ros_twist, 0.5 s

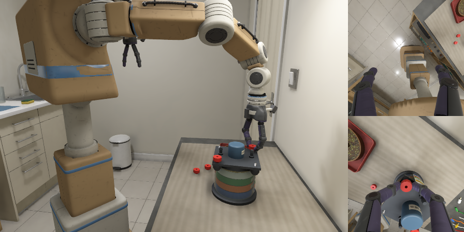R 425 -514 169, 0 0 -100, -39 -92 0, 20, tips 0 -18 146, 0 19 147. L 327 117 444, 0 0 -100, 0 -100 0, 126, tips 0 75 146, 0 -74 147. Base. Camera -247 -875 467, 63 73 -25, 76 -65 -2

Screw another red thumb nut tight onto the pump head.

right_twist: {linear: {x: 0.000, y: 0.000, z: 0.001}, angular: {x: 0.00, y: 0.00, z: -1.42}}
right_gripper: {position: 0.003}
right_thumb: {thumb_x: 0.000, thumb_y: 0.018, thumb_z: -0.007}
right_index: {index_x: 0.000, index_y: -0.022, index_z: -0.011}
left_twist: {linear: {x: 0.001, y: 0.000, z: 0.000}, angular: {x: 0.00, y: 0.00, z: 0.00}}
left_gripper: {position: 0.126}
left_thumb: {thumb_x: 0.000, thumb_y: 0.000, thumb_z: 0.000}
left_index: {index_x: 0.000, index_y: 0.000, index_z: 0.000}
cmd_vel: {linear: {x: 0.000, y: 0.000}, angular: {z: 0.000}}
